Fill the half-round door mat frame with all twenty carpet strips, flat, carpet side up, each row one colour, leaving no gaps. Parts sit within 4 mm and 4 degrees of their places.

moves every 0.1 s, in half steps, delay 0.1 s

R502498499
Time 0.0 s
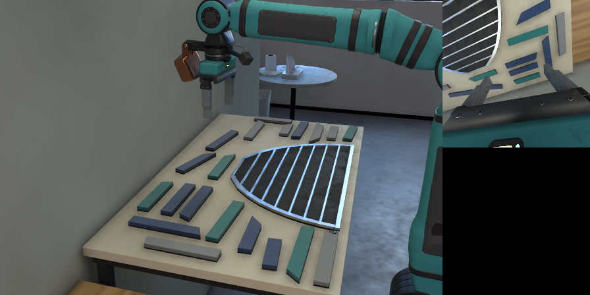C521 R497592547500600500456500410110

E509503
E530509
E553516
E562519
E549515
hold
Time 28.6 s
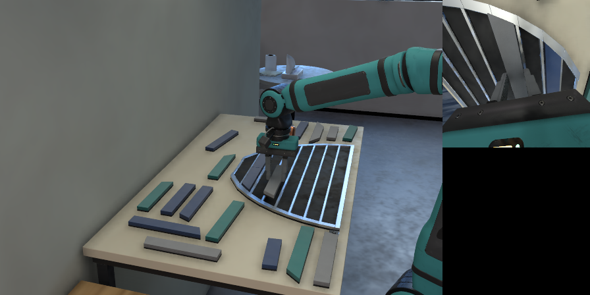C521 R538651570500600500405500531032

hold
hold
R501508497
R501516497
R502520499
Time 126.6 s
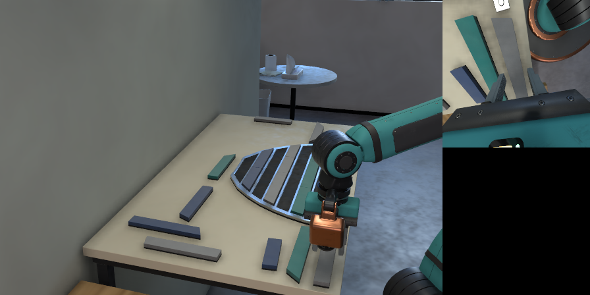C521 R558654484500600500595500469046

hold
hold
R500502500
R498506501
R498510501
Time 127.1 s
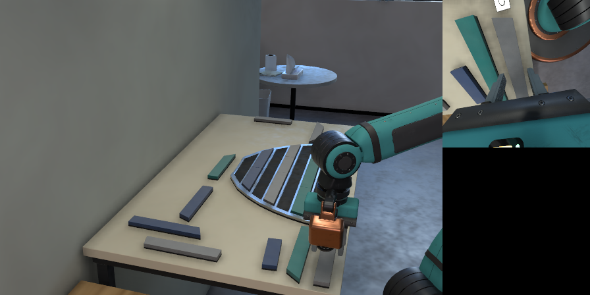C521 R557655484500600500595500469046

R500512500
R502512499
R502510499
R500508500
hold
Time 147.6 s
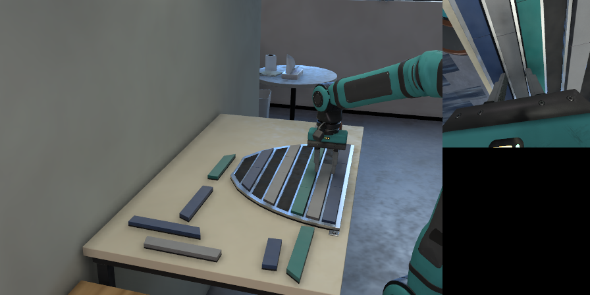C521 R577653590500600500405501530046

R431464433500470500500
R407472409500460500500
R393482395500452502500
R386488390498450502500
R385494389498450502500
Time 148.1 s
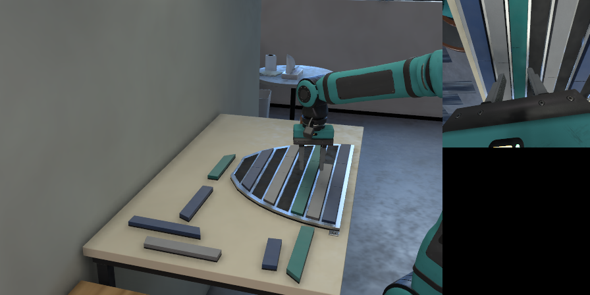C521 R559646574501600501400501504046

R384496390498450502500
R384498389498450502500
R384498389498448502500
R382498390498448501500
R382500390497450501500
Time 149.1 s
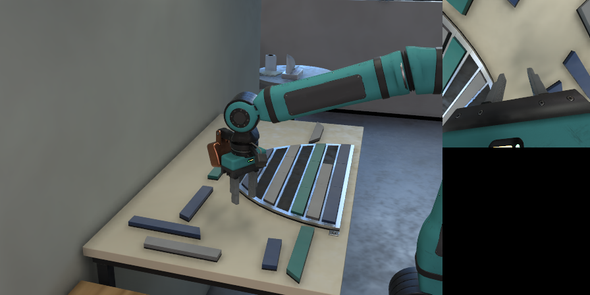C521 R507646525501600501427501432046

R384508390497450500500
R385516393497450503500
R397526402497456502500
R414534417497462502500
R435536437498472501500
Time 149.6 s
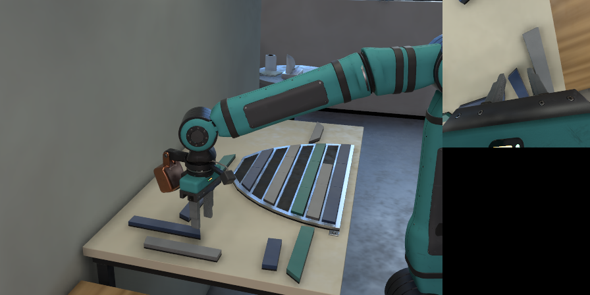C521 R483649502501600501456501410046

R458528460499480503500
R478518477
hold
R497502497498498501500
hold
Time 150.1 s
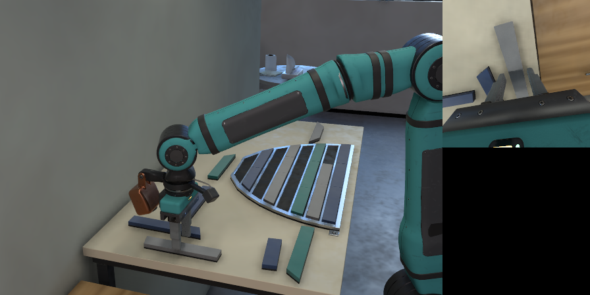C521 R475654494500600500467500406046

R501498502
hold
hold
hold
hold
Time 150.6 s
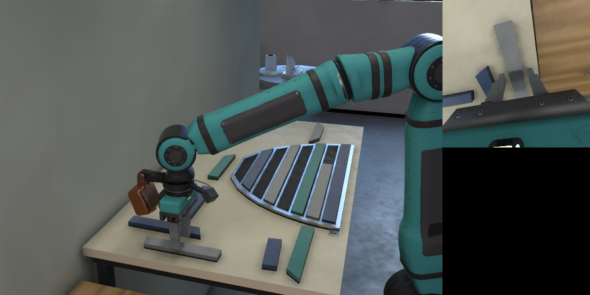C521 R475654494500600500468500405046

hold
R503498501
R503496503
hold
hold
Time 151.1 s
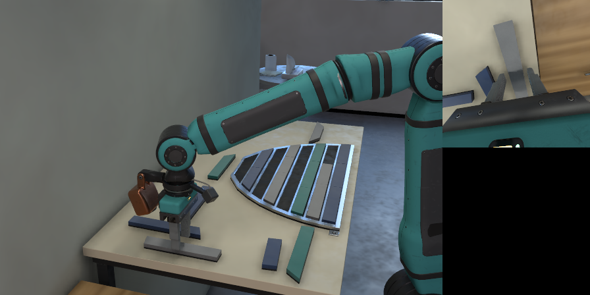C521 R475654495500600500468500405046

hold
R503502501
R503506501
R503510501
R503510501
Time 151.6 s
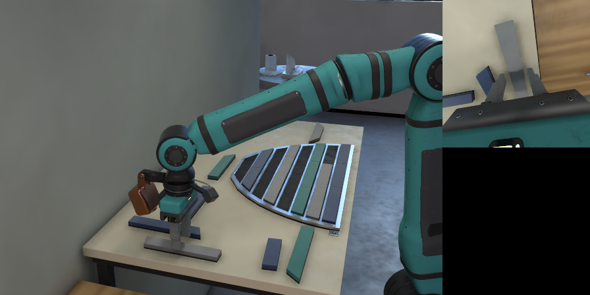C521 R475655495500600500468500405046

R503510501
R503510501
hold
R502502499
R502500499
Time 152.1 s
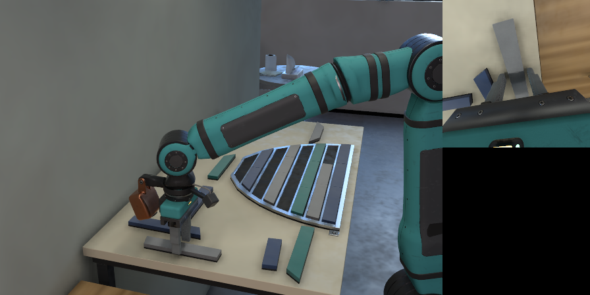C521 R475658495500600500468500405046

R502498499500500500460
R503498501500500500460
R503496501500500500460
hold
hold
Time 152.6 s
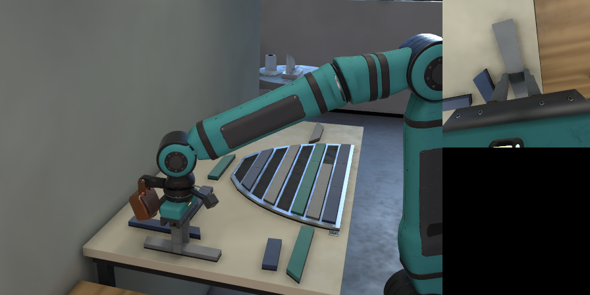C521 R475658495500600500468500405032

hold
R503480501
R503462503500502500500
R513450514500506500500
R530452532500510500500
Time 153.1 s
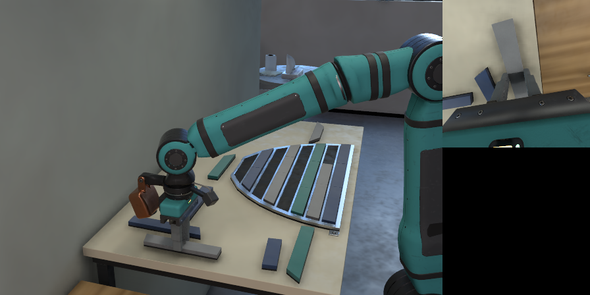C521 R475654495500600500467500406032

R557460565500520500500
R579468592500528500500
R595478610500536500500
R599486617502538499500
R603492619502538499500
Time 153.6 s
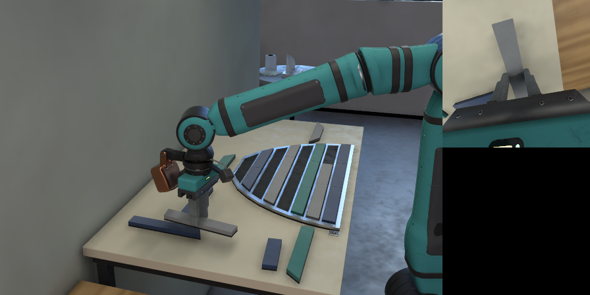C521 R489647512500600499450499414032

R604496621502538499500
R606498621502538499500
R605500621502540499500
R604498621503540497500
R603498620504538499500
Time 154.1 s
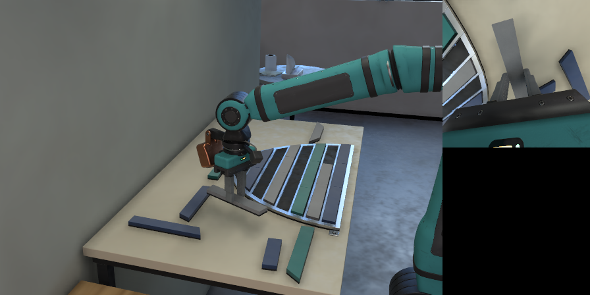C521 R512647539500600499426499432032

R603498620504538498500
R603500619503538500500
R603498620501538498500
R603498621501538498500
R605498621502538496500
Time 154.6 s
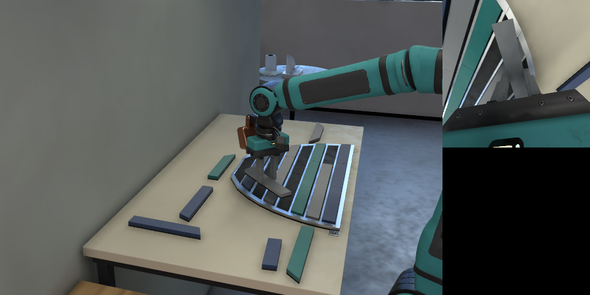C521 R534646565499600499410499457032

R604500620503540497500
R605500620503540499500
R604498621502540499500
R603498621502538499500
R603498621503538496500
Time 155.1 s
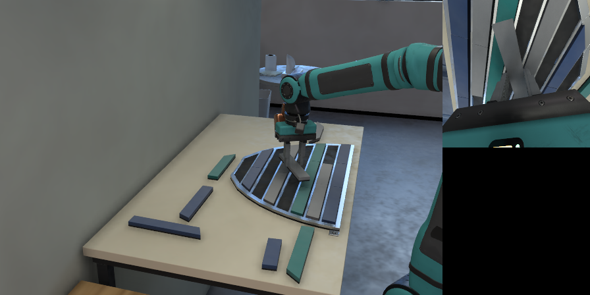C521 R557646592499600499401499486032

R604500622500538496500
R602500621500538498500
R601506617502538498500
R598510611502536498500
R583514594502532498500
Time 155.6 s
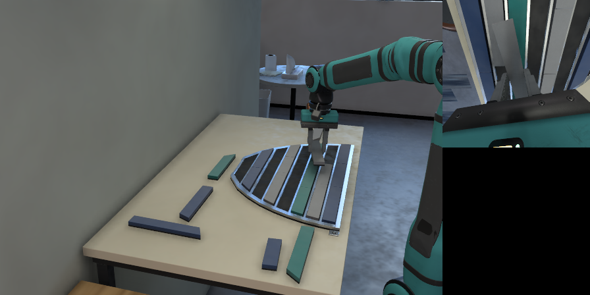C521 R579647618499600499401499516032

R567516577502524498500
R545514551501516498500
R527508530501510498500
R512504513
hold
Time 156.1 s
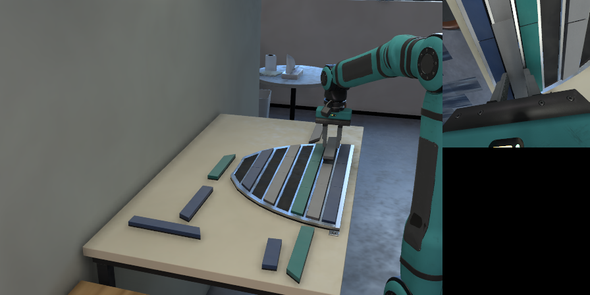C521 R591651632500600499405501531032

R502498499
hold
hold
hold
hold
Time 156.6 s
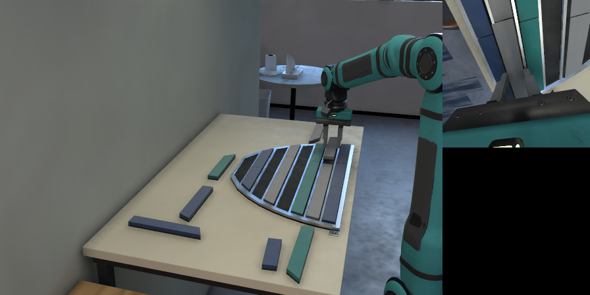C521 R591651633501600499405501531032

hold
hold
R499498496
R498496494
hold
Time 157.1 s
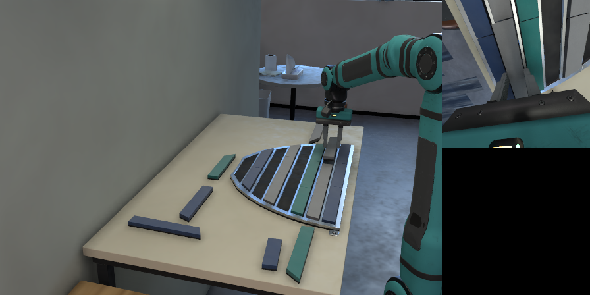C521 R591651632500600499405501531032

hold
R501498497
hold
R501500497
R501506497
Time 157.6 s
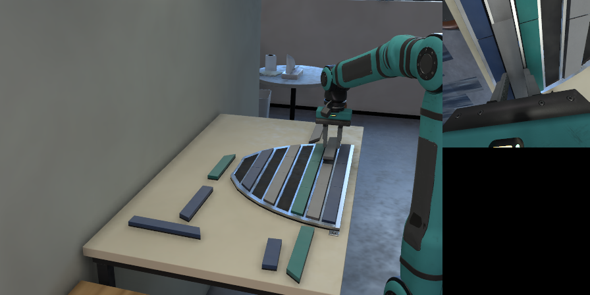C521 R591651632500600499405501531032

R501514497
R501516496
R500512494
R499506492
R499502492
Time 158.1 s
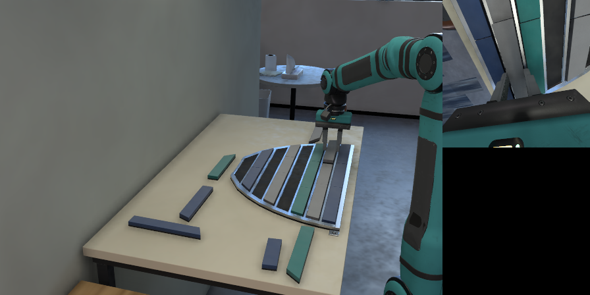C521 R591654632501600499405501531032

R500500494
R501500496
R499502498
R499504498
R500508500
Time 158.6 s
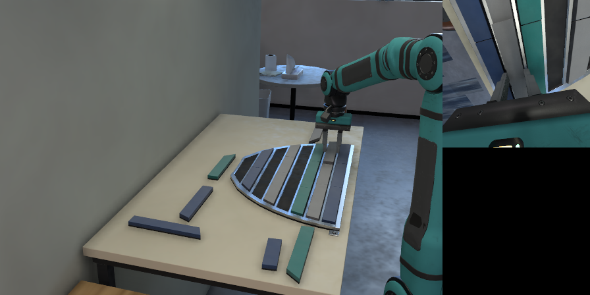C521 R591655631500600499405501531032

R502508499
hold
hold
hold
hold
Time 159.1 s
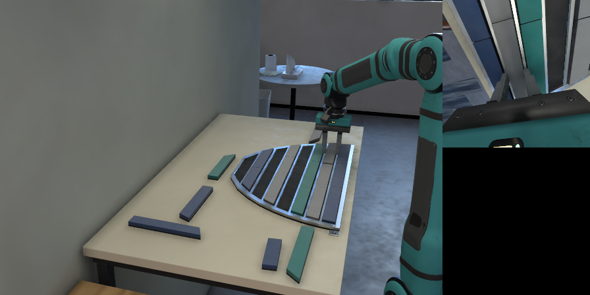C521 R591656631500600500405500531032

R501500497
hold
hold
R501498497500500500500
hold
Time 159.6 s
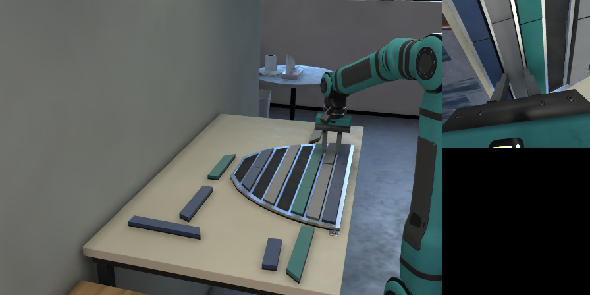C521 R591656631500600500405500531032

hold
hold
R501498497500500500515
R501498497500500500507
hold
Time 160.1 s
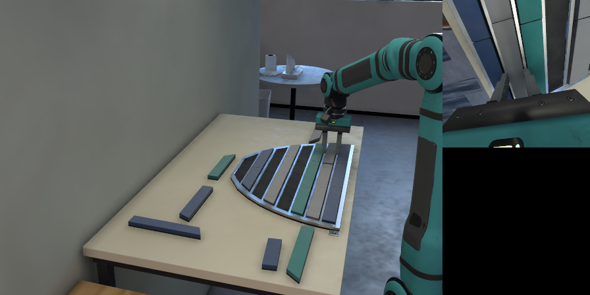C521 R591656631500600500405500531046

hold
R500496500
R501480497
R496468493500500500507
R482456483
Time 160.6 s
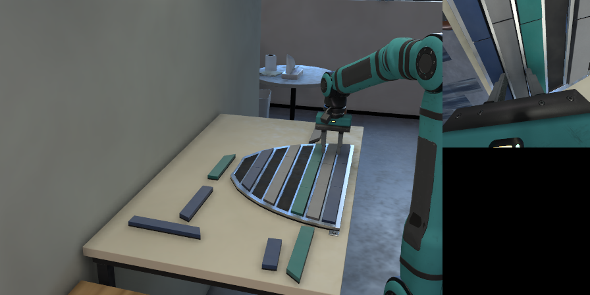C521 R591654631500600499405500531039

R458456467
R425462444
R400472425
R383482412500500500500
R380488409
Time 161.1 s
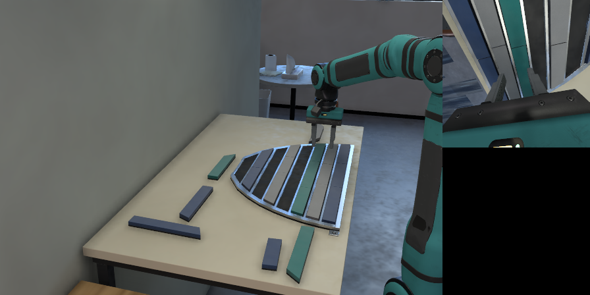C521 R577647621501600500405501531046

R377494407
R377496407
R375498408
R375498408501502502500
R375498408
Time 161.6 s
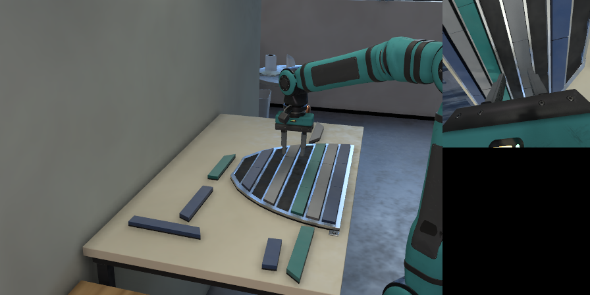C521 R549646601501600500405501531046

R375498407
R377498408
R376498409
R376498409
R374500407
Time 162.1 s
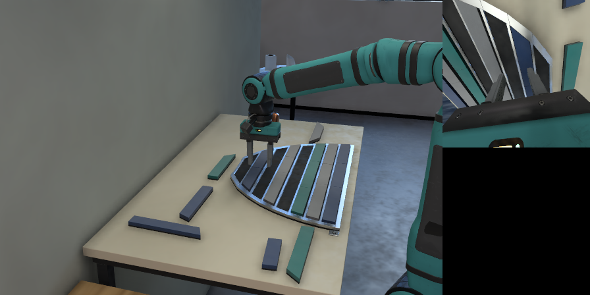C521 R522646581501600501405501532046

R375502409499502503500
R376506409
R379516412
R389524418
R406534431
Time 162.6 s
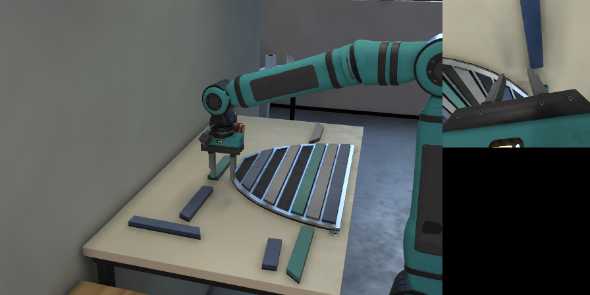C521 R494648561501600501405500533046

R429536446
R454528465
R476518481
R491506493
hold
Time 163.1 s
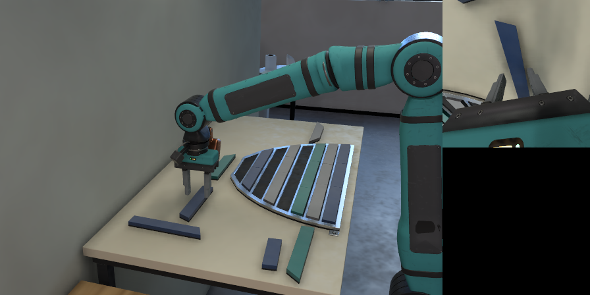C521 R482654552500600500405500533046

R500500500
hold
hold
hold
hold
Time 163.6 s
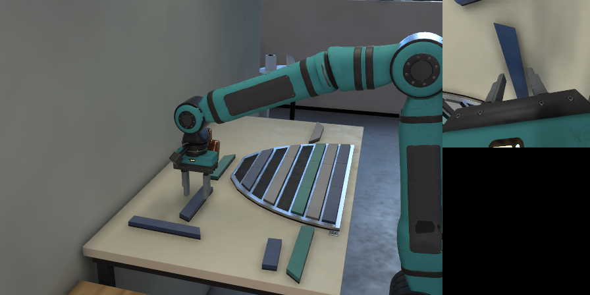C521 R481654552500600500405500533046

hold
hold
R503498501
hold
hold
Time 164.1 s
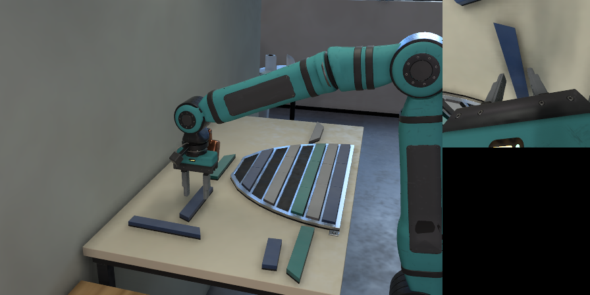C521 R481654552500600500405500533046

hold
R503502501
R501506502
R501510502
R502510499
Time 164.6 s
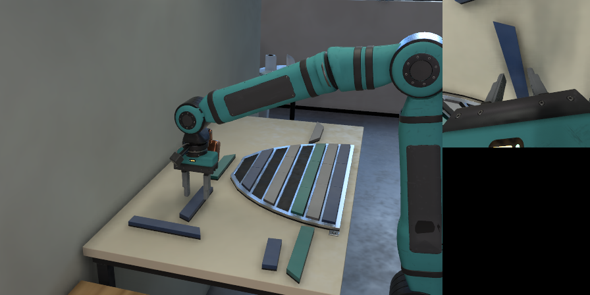C521 R481655552500600500405500533046

R502510499
R502508499
R502506499
R502504499
hold
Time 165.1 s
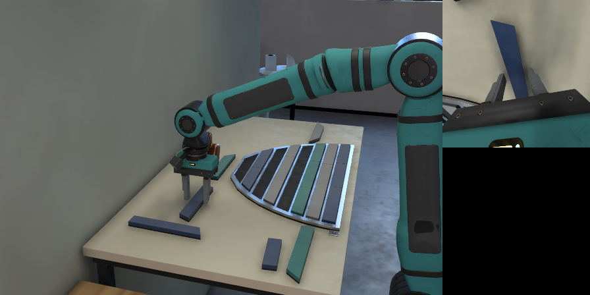C521 R481658552500600500405500533046

hold
R502498499500500500460
R502498499500500500460
R502498499500500500460
hold
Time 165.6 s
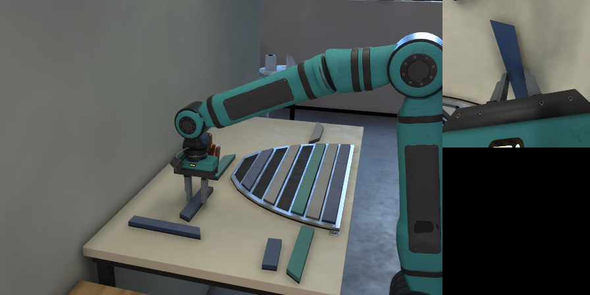C521 R482658552500600500405500533032

hold
hold
R502480499
R504462501
R520450502
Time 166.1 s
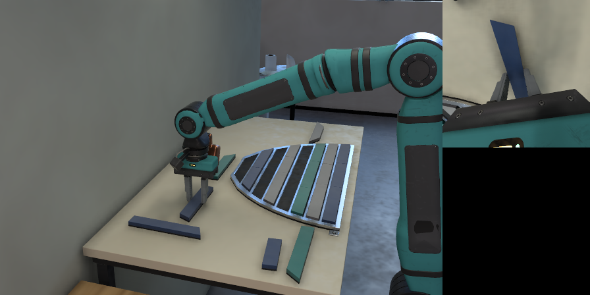C521 R481657552500600500405500533032

R542452505
R580460511
R613468514
R637478516
R646486519500498500500
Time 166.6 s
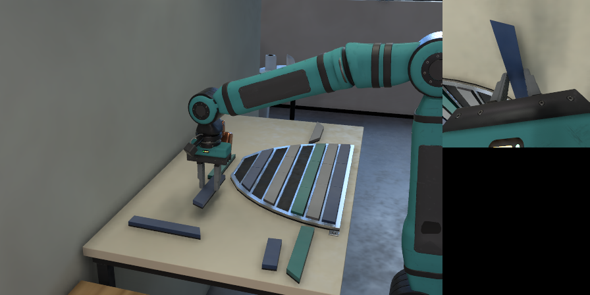C521 R496648554500600500405500533032

R649494521
R648500519
R646506518501498497500
R640510516
R621514514
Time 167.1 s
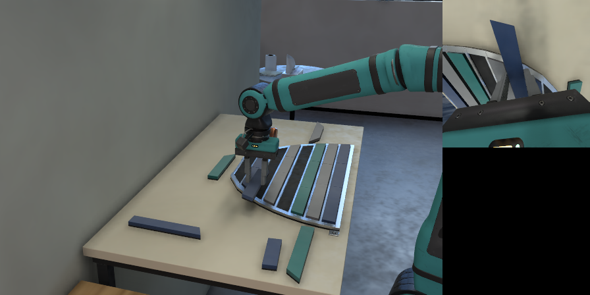C521 R529648559499600500405499531032

R596516510
R564514508
R537508505
R518504503
R506500500499500498500
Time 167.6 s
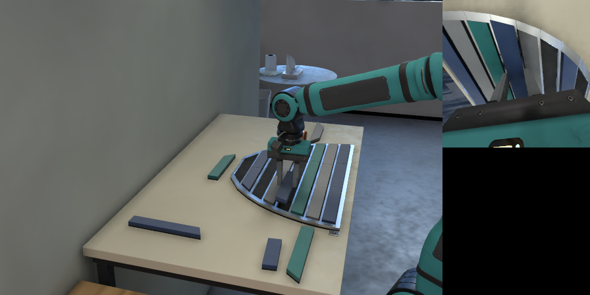C521 R545651561500600500405500531032

hold
hold
hold
hold
hold
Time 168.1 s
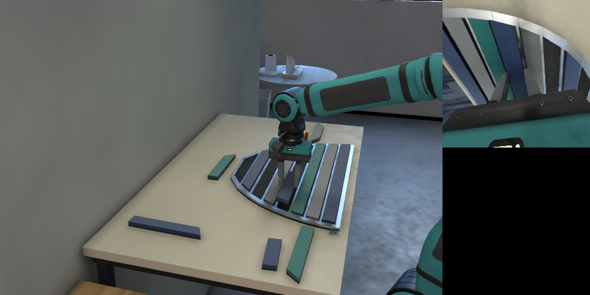C521 R546651561501600500405501531032

R502506499
R501514497502500499500
R501520497
R501518497
R502516499
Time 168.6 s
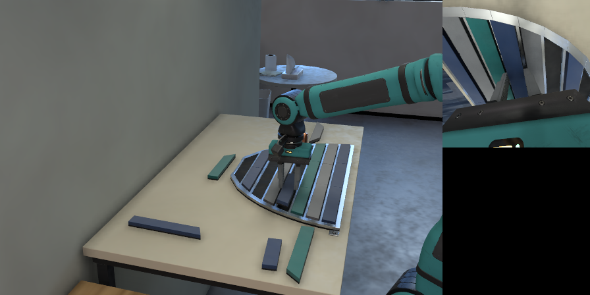C521 R546654561501600500405501531032

R502514499
hold
R502504499
hold
R502500499
